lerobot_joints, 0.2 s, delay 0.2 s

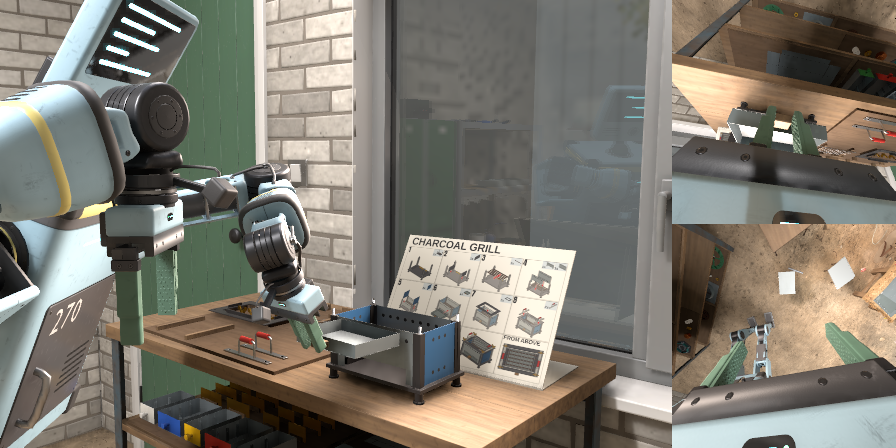R joints 148 75 -95 128 -64 108 -124, 330 -340 305, 1 0 -100, 0 -100 0, 110. L joints 124 26 -107 116 75 -96 137, 464 153 135, 31 36 -88, -74 67 1, 23. Torso joints 445. Base. Camera 552 -1032 482, -4 99 -11, 100 4 0
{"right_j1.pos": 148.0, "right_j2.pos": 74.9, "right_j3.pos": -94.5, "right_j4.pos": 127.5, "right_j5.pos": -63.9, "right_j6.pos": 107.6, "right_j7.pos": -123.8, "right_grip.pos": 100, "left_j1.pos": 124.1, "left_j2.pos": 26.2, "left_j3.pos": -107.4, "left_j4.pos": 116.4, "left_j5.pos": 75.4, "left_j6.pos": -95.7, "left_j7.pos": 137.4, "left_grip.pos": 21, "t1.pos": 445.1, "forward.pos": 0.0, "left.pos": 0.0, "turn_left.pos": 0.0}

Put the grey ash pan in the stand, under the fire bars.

{"right_j1.pos": 148.2, "right_j2.pos": 75.0, "right_j3.pos": -94.4, "right_j4.pos": 127.5, "right_j5.pos": -63.7, "right_j6.pos": 107.7, "right_j7.pos": -123.7, "right_grip.pos": 100, "left_j1.pos": 118.5, "left_j2.pos": 28.0, "left_j3.pos": -112.7, "left_j4.pos": 114.5, "left_j5.pos": 67.8, "left_j6.pos": -88.7, "left_j7.pos": 135.9, "left_grip.pos": 0, "t1.pos": 444.3, "forward.pos": 0.0, "left.pos": 0.0, "turn_left.pos": 0.0}
